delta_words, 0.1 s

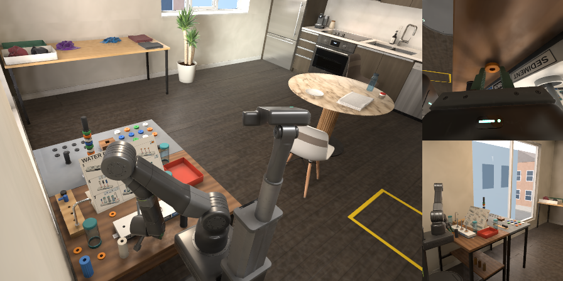R -169 1119 834, 21 84 50, -92 0 38, 32. Base. Camera 1141, 4 56 83, 100 -8 0

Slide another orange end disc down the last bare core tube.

R left 2 up 38 away 2 tipaway 0 close 11
